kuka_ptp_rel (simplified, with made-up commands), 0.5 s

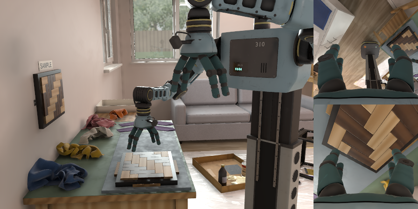R joints -5 47 -6 113 45 -96 25, 378 -346 91, 1 -1 -100, 100 -6 1, 112, tips 18 -66 131, 19 66 131, -19 66 131, -19 -66 131. L joints 103 20 -87 64 -82 102 -44, 560 109 396, 0 0 -100, 0 -100 0, 112, tips 19 66 131, 19 -66 131, -19 -66 131, -19 66 131. Torso joints 818. Camera 1074 537 491, -65 -74 -20, -75 66 -2

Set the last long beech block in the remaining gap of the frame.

R: PTP_REL {A1 -9.72, A2 8.65, A3 -0.06, A4 17.11, A5 3.40, A6 1.38, A7 -15.82}
L: PTP_REL {A1 -0.01, A2 -0.04, A3 -0.01, A4 -0.10, A5 -0.01, A6 0.00, A7 -0.06}
